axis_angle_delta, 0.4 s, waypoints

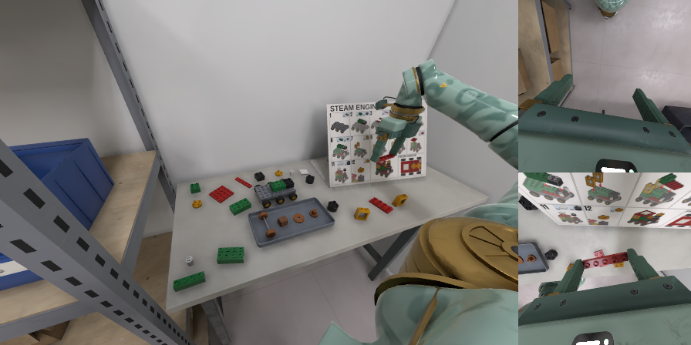R 292 -676 153, -1 -2 -100, -30 -95 2, 79. L 225 463 152, -1 -1 -100, -86 50 0, 110. Base. Head -42 36. Camera 204 -58 429, 60 -54 -59, -67 -74 0

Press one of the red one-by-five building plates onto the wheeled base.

right position: 10.4 10.6 0.1; rotation: 0.27 -0.12 -0.96 2.1; gripper: 6.9
left position: 0.0 0.0 0.0
base: 0.0 0.0 0.0
head: 0.0 -0.1
